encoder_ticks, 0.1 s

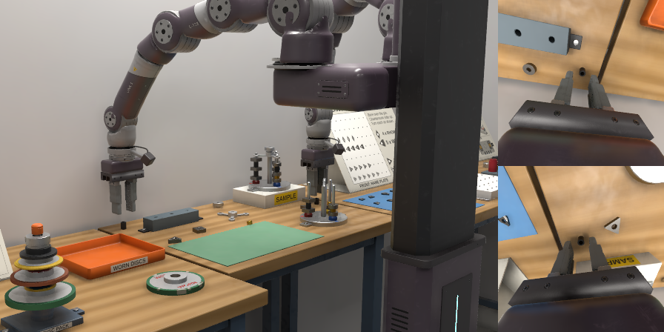R joints 14 55 50 70 0 5 -14, 386 -271 42, 0 0 -100, 0 100 0, 32. L joints 11 87 7 52 1 35 -11, 552 279 54, 0 0 -100, 0 100 0, 31. Torso joints 944. Base. Camera -811 1201 446, 70 -70 -17, -71 -71 0
2211,2678,2614,2842,2047,2105,1884,32,2168,3037,2123,2636,2054,2442,1921,31,944,0,0,2048

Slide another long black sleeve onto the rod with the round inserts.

2211,2725,2607,2808,2047,2098,1884,32,2168,3037,2123,2636,2054,2442,1921,31,944,0,0,2048
